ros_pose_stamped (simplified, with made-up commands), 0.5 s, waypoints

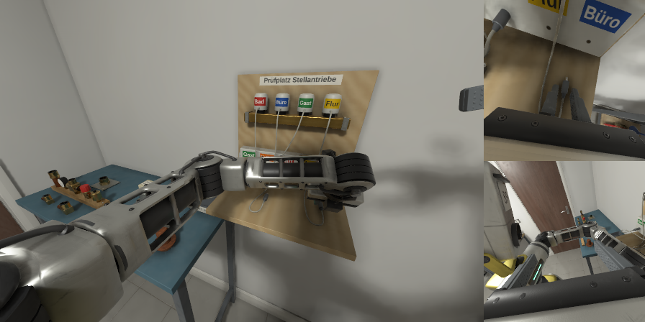R 310 -64 343, -28 93 -25, 96 25 -13, 110. L 570 55 36, 59 17 -79, 26 -96 0, 23. Base. Camera 118 50 342, 77 49 -41, 54 -84 0
right_pose: {position: {x: 0.3099, y: -0.0645, z: 0.3426}, orientation: {x: -0.514, y: -0.601, z: -0.329, w: 0.516}}
right_gripper: {position: 0.1100}
left_pose: {position: {x: 0.5697, y: 0.0553, z: 0.0364}, orientation: {x: -0.937, y: -0.126, z: -0.323, w: 0.045}}
left_gripper: {position: 0.0234}
base: {forward: 0.0000, left: 0.0000, turn_left: 0.000}

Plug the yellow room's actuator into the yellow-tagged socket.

left_pose: {position: {x: 0.5819, y: 0.0568, z: 0.0157}, orientation: {x: -0.937, y: -0.125, z: -0.324, w: 0.044}}
base: {forward: 0.0002, left: 0.0000, turn_left: 0.000}
